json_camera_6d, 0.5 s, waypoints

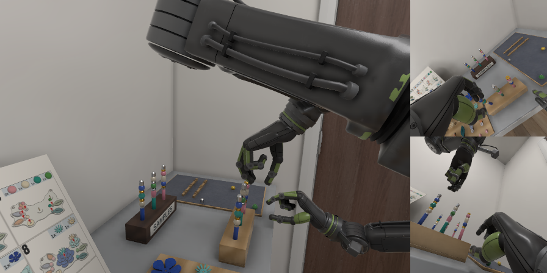R 189 205 710, -95 18 24, -18 -98 2, 15, tips 15 26 125, 15 68 125, 7 43 74, -10 40 66, -22 39 60. L 122 93 565, -3 98 21, 93 10 -34, 21, tips 15 -29 125, 24 -64 125, 6 -65 126, -10 -40 65, -21 -39 60. Base. Camera 404, 3 -98 -21
{"right": {"position": [0.189, 0.205, 0.710], "rotation": [-0.242, 0.028, -0.970, -0.183, -0.983, 0.017], "gripper": 0.015, "thumb": [0.015, 0.026, 0.125], "index": [0.015, 0.068, 0.125], "middle": [0.007, 0.043, 0.074], "ring": [-0.010, 0.040, 0.066], "little": [-0.022, 0.039, 0.060]}, "left": {"position": [0.122, 0.093, 0.565], "rotation": [0.358, -0.183, 0.915, 0.933, 0.101, -0.345], "gripper": 0.021, "thumb": [0.015, -0.029, 0.125], "index": [0.024, -0.064, 0.125], "middle": [0.006, -0.065, 0.126], "ring": [-0.010, -0.040, 0.065], "little": [-0.021, -0.039, 0.060]}, "base": [0.000, 0.000, 0.000]}

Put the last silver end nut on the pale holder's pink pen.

{"right": {"position": [0.189, 0.205, 0.710], "rotation": [-0.242, 0.028, -0.970, -0.184, -0.983, 0.017], "gripper": 0.015, "thumb": [0.015, 0.026, 0.125], "index": [0.015, 0.068, 0.126], "middle": [0.007, 0.043, 0.074], "ring": [-0.010, 0.040, 0.066], "little": [-0.021, 0.039, 0.060]}, "left": {"position": [0.070, 0.064, 0.658], "rotation": [0.693, -0.121, 0.711, 0.720, 0.166, -0.673], "gripper": 0.021, "thumb": [0.015, -0.028, 0.125], "index": [0.024, -0.065, 0.125], "middle": [0.007, -0.065, 0.125], "ring": [-0.010, -0.040, 0.066], "little": [-0.021, -0.039, 0.060]}, "base": [0.000, 0.000, 0.000]}
